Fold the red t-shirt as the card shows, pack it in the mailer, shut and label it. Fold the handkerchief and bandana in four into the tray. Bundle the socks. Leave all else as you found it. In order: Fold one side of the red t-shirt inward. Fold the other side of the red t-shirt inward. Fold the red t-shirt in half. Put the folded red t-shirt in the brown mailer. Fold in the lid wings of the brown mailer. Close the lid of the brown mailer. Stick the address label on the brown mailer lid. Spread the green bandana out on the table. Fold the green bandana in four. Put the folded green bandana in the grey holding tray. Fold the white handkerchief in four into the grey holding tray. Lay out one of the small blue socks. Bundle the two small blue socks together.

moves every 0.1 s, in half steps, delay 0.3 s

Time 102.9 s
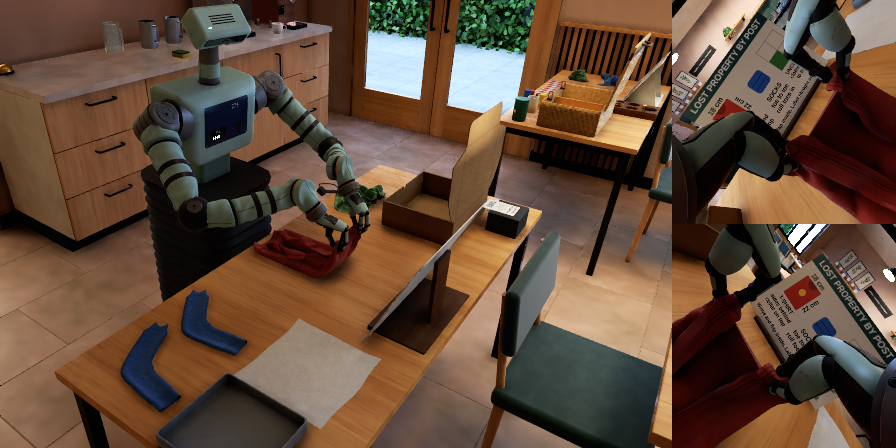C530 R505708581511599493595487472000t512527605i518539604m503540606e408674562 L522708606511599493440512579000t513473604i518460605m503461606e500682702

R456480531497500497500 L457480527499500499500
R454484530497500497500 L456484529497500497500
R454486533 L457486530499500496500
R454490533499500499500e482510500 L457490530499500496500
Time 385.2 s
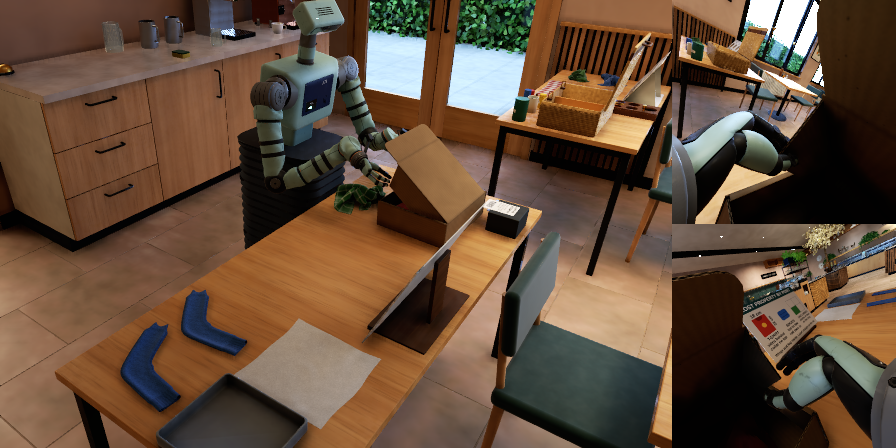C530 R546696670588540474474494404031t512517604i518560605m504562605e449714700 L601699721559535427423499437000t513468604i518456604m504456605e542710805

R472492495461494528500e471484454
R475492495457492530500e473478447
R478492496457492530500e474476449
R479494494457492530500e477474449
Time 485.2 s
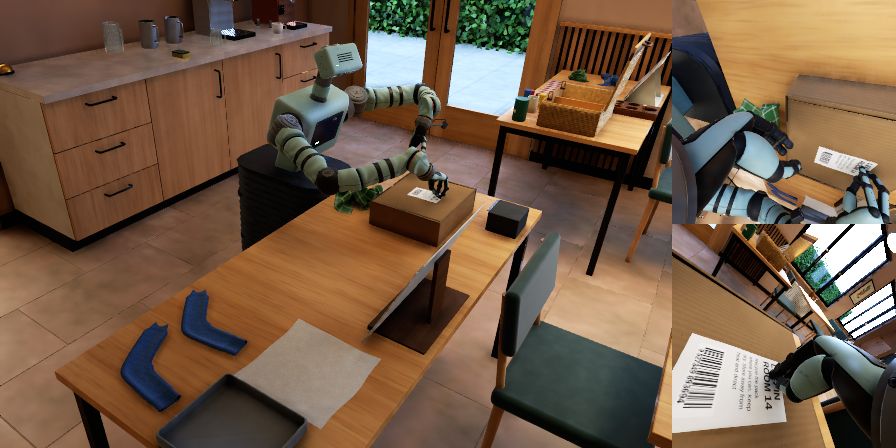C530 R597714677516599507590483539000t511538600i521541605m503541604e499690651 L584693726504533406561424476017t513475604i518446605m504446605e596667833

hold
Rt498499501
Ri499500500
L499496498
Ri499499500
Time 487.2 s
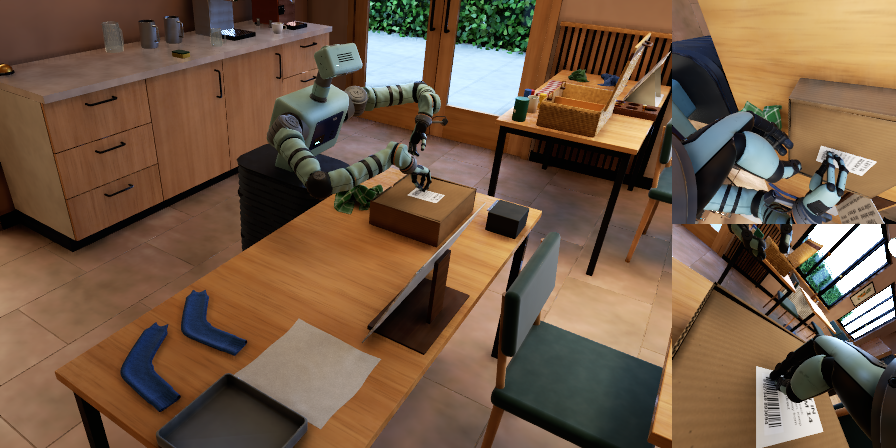C530 R582715692516598506590483539000t510537601i519540605m502544606e490691647 L585693727503533406560424475017t513475604i518446605m504446605e596666833

Rt500500501m501499500
hold
R492502494t501501501i499498500m501499500
R484502482m500499499
R482500468 L497498500
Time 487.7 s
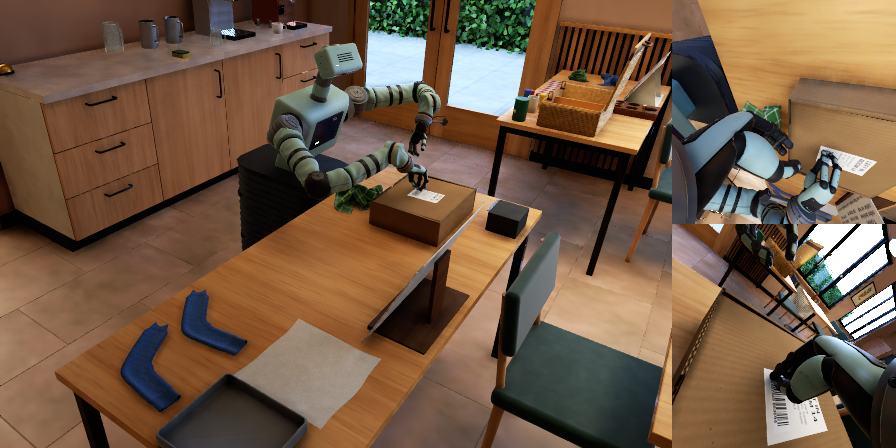C530 R581715693516599506590483539000t510537601i519540605m502543606e490691646 L585693727503533406560424475017t513475604i518446605m504446605e596666833

R483500456
R501500452
R532500454
R553502457m501499500
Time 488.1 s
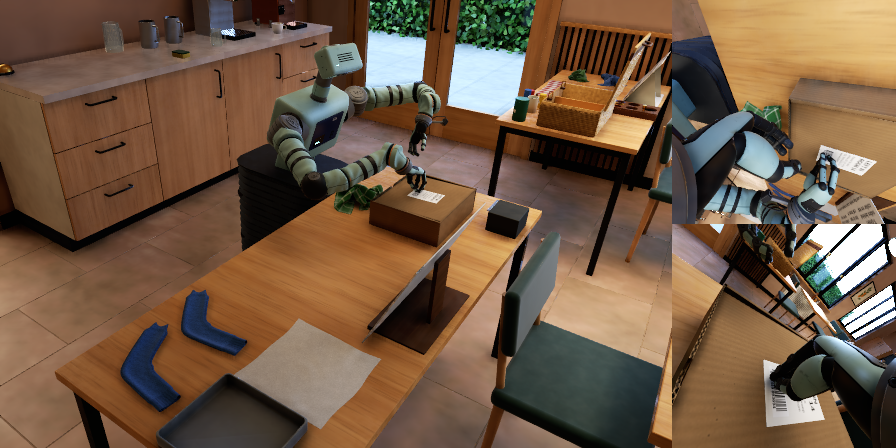C530 R578715686516599507590483539000t510537602i518539604m503543605e485691644 L585693727503533406560424475017t513475604i518446605m504446605e596667833

R558502460
R549502465500500500500t501507498i499496499m500498500
R536502474t503519491i498488494m500494497
R521504484t505530483i497480489m501491495
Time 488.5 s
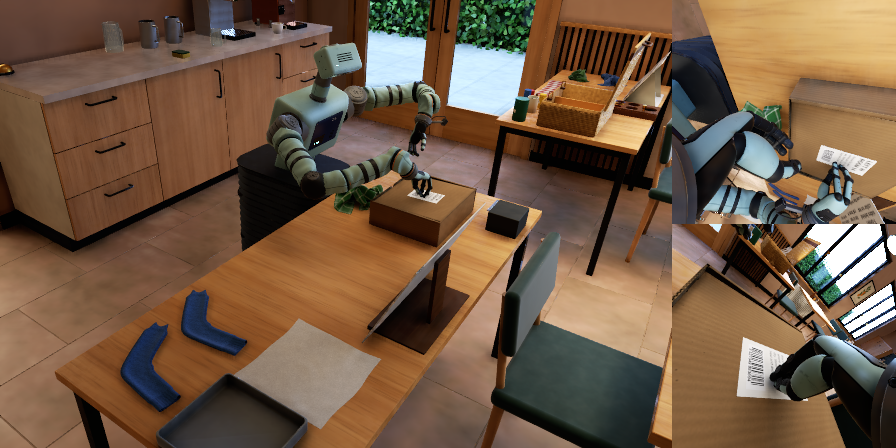C530 R586715678515599507590483539000t510536602i518539604m503542604e491690647 L585693727503533406560424475017t513475604i518446605m504446605e596667833

R508504493t506529483i498481489m501491495
hold
hold
Rt506527483i498483489
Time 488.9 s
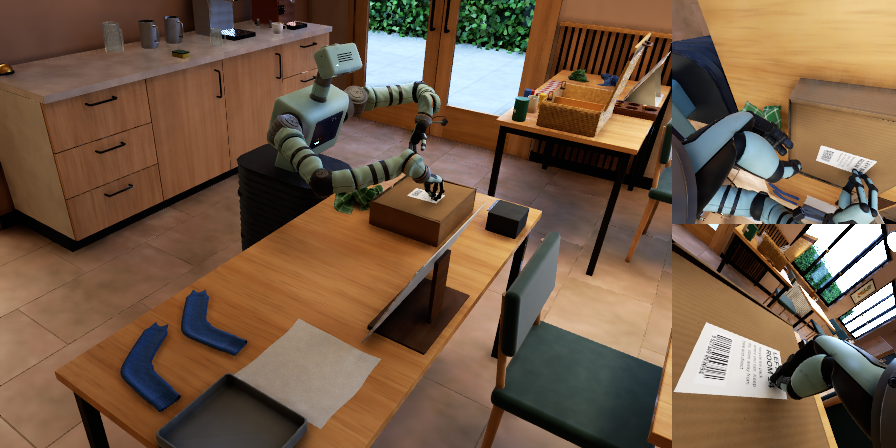C530 R593715673515599507590483540000t510541601i517536603m502541603e495690649 L585693727503533406560424475017t513475604i518446605m504446605e596667833

R498494504t505523487i499488493m498492496
R496476501t503505497i500504500m498502499
R490458498t502481502i502522504m498515501
R479448494500502500500t502472503i502526503m499521502
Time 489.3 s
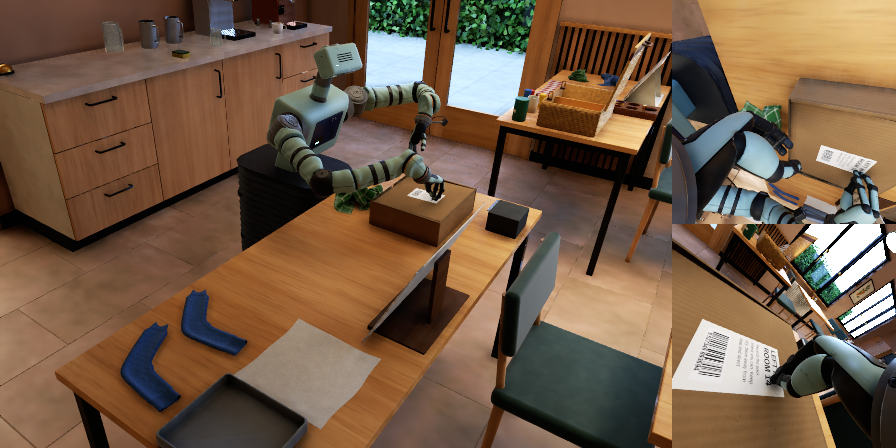C530 R593715672516599507590483539000t511541602i517536603m506542604e495689648 L585693726503533406560424475017t513475604i518446605m504446605e596667833

R467444486500506500500t502472503i503524503m499516501
R453444477500512500500t500485501i500512500m499509500
R437452467500518500500
R424458458500524500500
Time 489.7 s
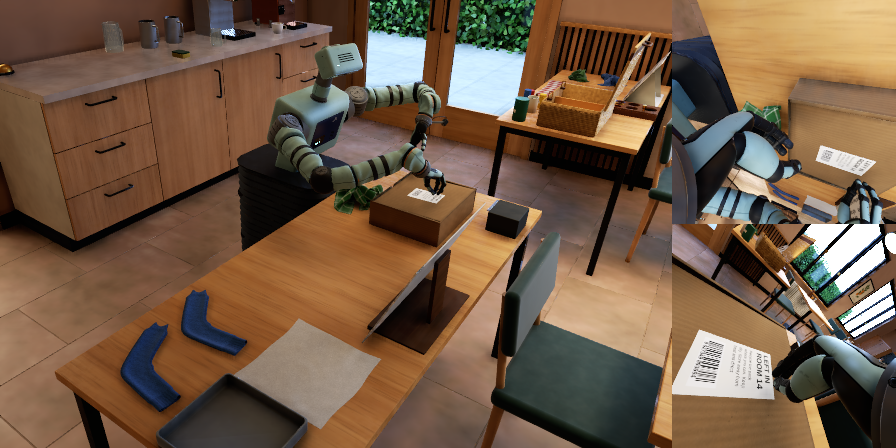C530 R590706671516599506591483538021t512524604i519556606m504559606e492684645 L585693727503533406560424475017t513475604i518446605m504446605e596666833

R417464453503530500500
R413474451501532502500t501500500i499500499
R420484456500530500500
R436492466500524500500
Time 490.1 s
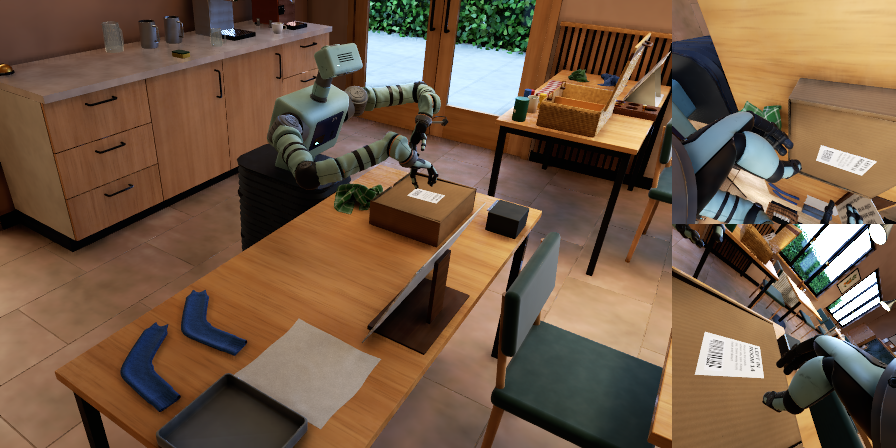C530 R576696663517598504596482523037t512514604i519564606m503564606e475677639 L585693727503533406560424475017t513475604i518446605m504446605e596667833

R459496477501516502500t500501501
R481498490
R496498498
hold
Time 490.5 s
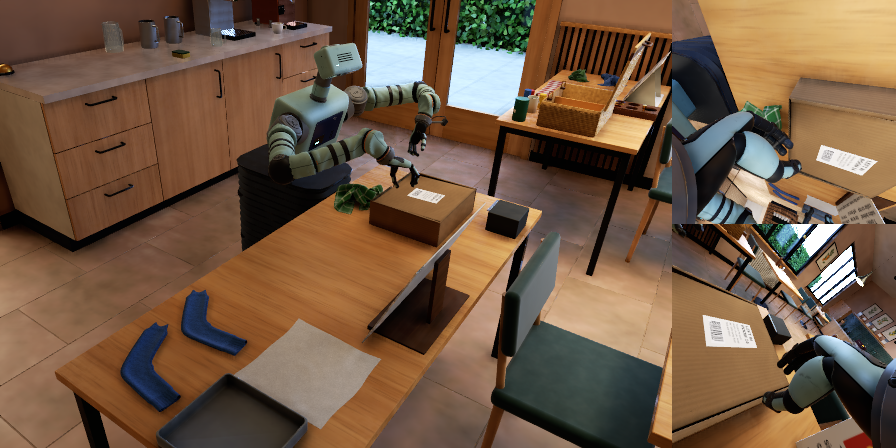C530 R560693654518598500598482503037t513514604i518564605m503564606e459672636 L585693726503533406560424475017t513475604i518446605m504446605e596667833

hold
R497492503 L497492503
R497480503499502498500e503488503 L497480503e497490497
R497464503e501472507 L497466503499500498500e493480498
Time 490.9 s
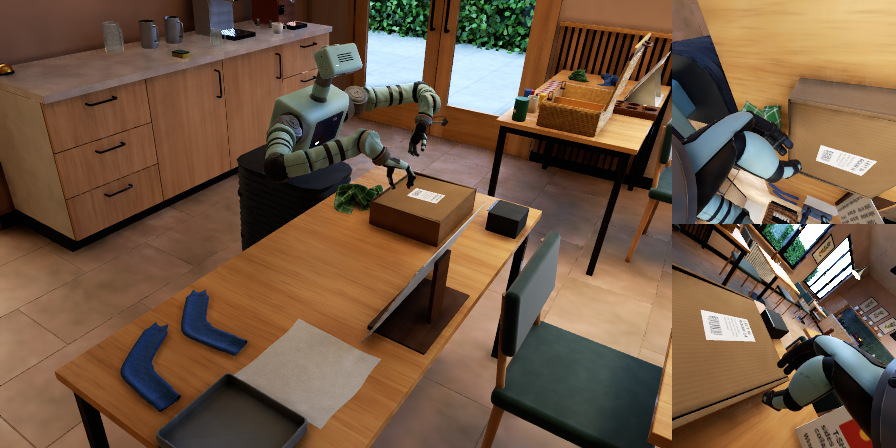C530 R559694653518598501598482501036t513515605i518564605m503564606e458672636 L585693726503533406560424475017t513475604i518446605m504446605e596667833

R495452504e501460510 L495454504e489470496
R495448504e502456511 L495448504e489464496
R497446503e503456513 L497448503e489460494
R498452501e503458513 L498454501e488460495
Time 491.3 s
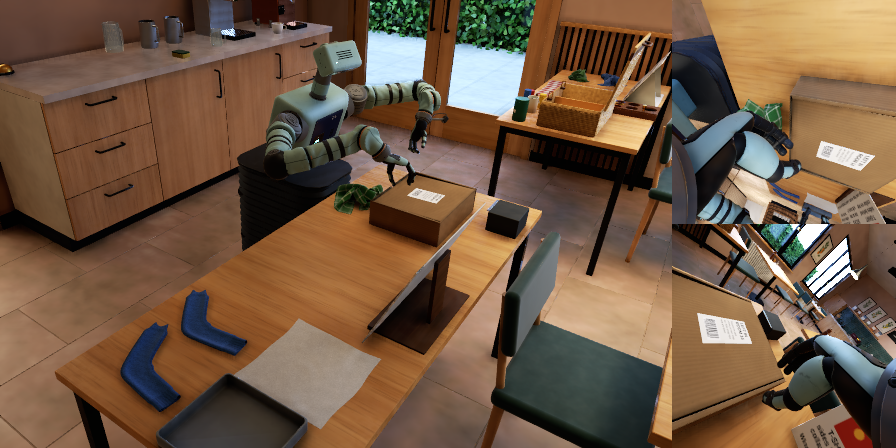C530 R559688653518598500598482501036t513515605i518564605m503564606e457665638 L585688727503533406560424476017t513475604i518446605m504446605e594662833

R500456500e502458511 L500454500e488460495
R500458500e502458511 L500456500e489460496
R498458501499500498500e502460511 L498460501e489462496
R498458501e502460511 L498458501e489462496
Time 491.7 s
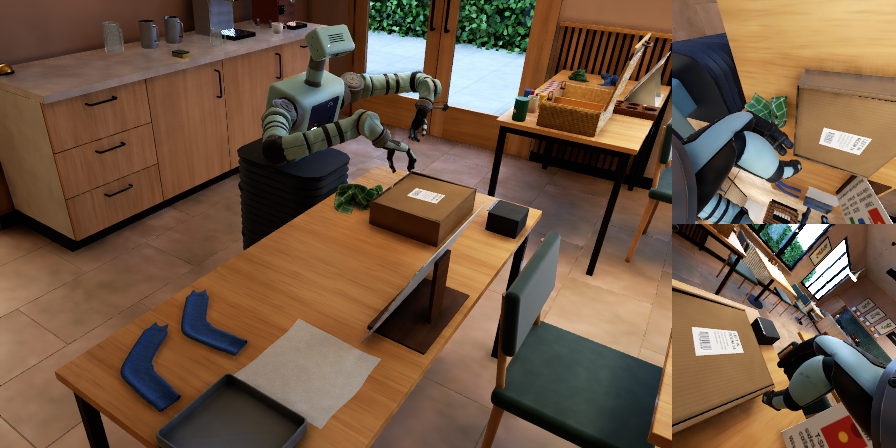C530 R558676654518598500598482501036t513515605i518564605m503564606e457654640 L584676727503533406560424476017t513475604i518446605m504446605e591652833

R498458501500500500500e505460512 L498458501e489460496
R498460501e505462512 L498460501e489460496
R500460500e505462512 L500460500e490462495
R500460500e505462512 L500460500e490462495
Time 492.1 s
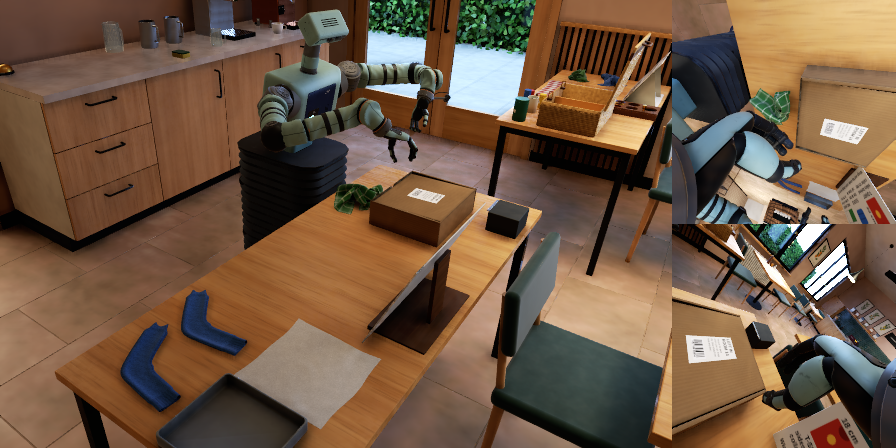C530 R558666654518598500598482501036t513515605i518564605m503564606e457645643 L584666727503533406560424476017t513475604i518446605m504446605e589643833

R498464501e505464512 L498462501e490462495
R498470501e504466510 L498470501e490466495
R500480500501500502500e505478509 L501482502501500502500e493478495
R500492500
